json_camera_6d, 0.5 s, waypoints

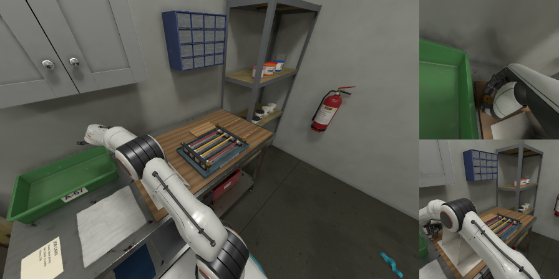R -548 96 901, -2 78 63, -11 -63 77, 23, tips 21 44 177, 34 89 178, 9 87 178, -14 57 94, -30 56 85. Base. Head -42 38. Camera 664, 0 -79 -62
{"arm": {"position": [-0.548, 0.096, 0.901], "rotation": [-0.994, 0.058, -0.096, -0.112, -0.628, 0.770], "gripper": 0.023, "thumb": [0.021, 0.044, 0.177], "index": [0.034, 0.089, 0.178], "middle": [0.009, 0.087, 0.178], "ring": [-0.014, 0.057, 0.094], "little": [-0.030, 0.056, 0.085]}, "base": [0.000, 0.000, 0.000], "head": [-0.736, 0.662]}

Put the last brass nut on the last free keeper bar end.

{"arm": {"position": [-0.548, 0.096, 0.901], "rotation": [-0.994, 0.058, -0.096, -0.111, -0.628, 0.770], "gripper": 0.017, "thumb": [0.022, 0.044, 0.176], "index": [0.034, 0.080, 0.178], "middle": [0.009, 0.085, 0.178], "ring": [-0.014, 0.057, 0.094], "little": [-0.030, 0.055, 0.084]}, "base": [0.000, 0.000, 0.000], "head": [-0.734, 0.661]}
